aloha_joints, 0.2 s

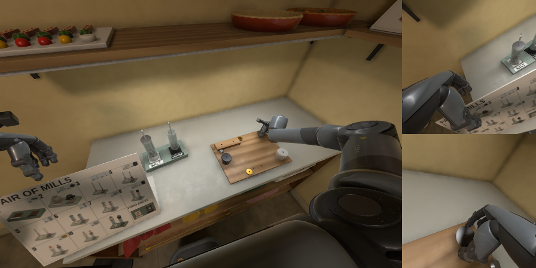R joints 47 75 -91 70 45 -25 102, 602 -579 31, 11 13 -99, 66 -75 -2, 28, tips 16 15 123, 26 74 125, 6 44 74, -13 40 66. L joints 57 115 -55 114 -79 72 -145, 434 356 337, -34 -9 -94, -90 -26 35, 59, tips 17 -9 124, 27 -85 125, 6 -85 125, -16 -85 121. Torso joints 774. Base. Head -16 47. Camera 127 -22 679, 66 -19 -73, -28 -96 0
[0.989, 2.007, -0.955, 1.986, -1.372, 1.250, -2.539, 0.62, 0.017, -0.009, 0.124, 0.027, -0.085, 0.125, 0.006, -0.085, 0.125, -0.016, -0.085, 0.121, 0.823, 1.301, -1.592, 1.215, 0.780, -0.429, 1.786, 0.29, 0.016, 0.015, 0.123, 0.026, 0.074, 0.125, 0.006, 0.044, 0.074, -0.013, 0.040, 0.066, 0.774, 0.000, 0.000, 0.000, -0.280, 0.820]

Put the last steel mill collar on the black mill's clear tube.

[0.988, 2.008, -0.955, 1.987, -1.372, 1.249, -2.540, 0.62, 0.017, -0.009, 0.124, 0.027, -0.085, 0.125, 0.006, -0.085, 0.125, -0.016, -0.085, 0.121, 0.828, 1.311, -1.589, 1.230, 0.782, -0.438, 1.784, 0.13, 0.017, 0.024, 0.122, 0.025, 0.066, 0.123, 0.006, 0.044, 0.072, -0.013, 0.040, 0.064, 0.775, 0.000, 0.000, 0.000, -0.279, 0.820]
